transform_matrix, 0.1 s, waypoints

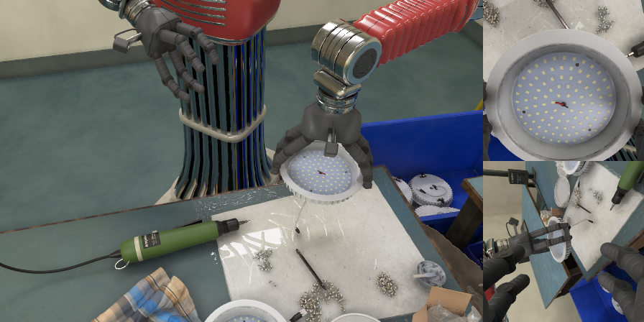R 398 239 272, 15 86 -48, -8 -48 -88, 79, tips 18 -48 147, 18 47 147, -18 47 147, -18 -47 147. L 387 495 160, 1 -1 -100, 35 -94 1, 126, tips 18 81 142, 18 -80 142, -18 -82 141, -18 81 142. Camera 886 648 689, -59 -38 -71, -54 84 -1
right matrix: 0.985 -0.084 0.153 0.398 -0.175 -0.476 0.862 0.239 0.001 -0.876 -0.483 0.272; gripper: 0.079; thumb: 0.018 -0.048 0.147; index: 0.018 0.047 0.147; middle: -0.018 0.047 0.147; ring: -0.018 -0.047 0.147
left matrix: 0.935 0.353 0.006 0.387 0.354 -0.935 -0.010 0.495 0.002 0.012 -1.000 0.160; gripper: 0.126; thumb: 0.018 0.081 0.142; index: 0.018 -0.080 0.142; middle: -0.018 -0.082 0.141; ring: -0.018 0.081 0.142

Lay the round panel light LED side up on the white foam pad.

right matrix: 0.985 -0.089 0.151 0.398 -0.175 -0.476 0.862 0.239 -0.005 -0.875 -0.484 0.271; gripper: 0.080; index: 0.018 0.048 0.146; ring: -0.018 -0.048 0.147
left matrix: 0.992 0.121 0.022 0.373 0.121 -0.993 -0.001 0.535 0.022 0.003 -1.000 0.114; thumb: 0.017 0.058 0.149; index: 0.019 -0.045 0.151; middle: -0.017 -0.045 0.151; ring: -0.017 0.046 0.151
